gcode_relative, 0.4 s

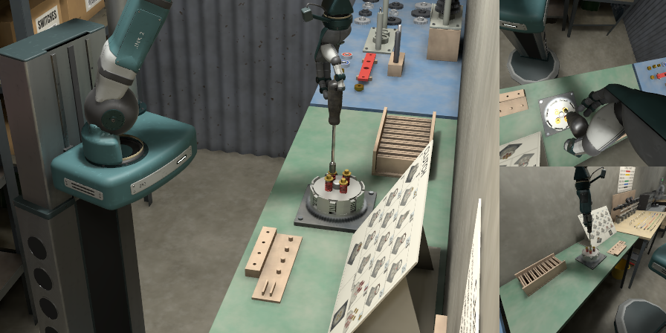R 421 326 302, 48 -36 -80, -64 48 -60, 54, tips 15 12 124, 24 81 125, 6 82 126. Base. Camera 1182 -1097 1041, -50 71 -50, 83 56 -2

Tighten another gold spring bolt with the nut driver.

G91 G1 X-0.1 Y-2.4 Z-3.4 A0.3 B-0.1 C47.8 S54.7
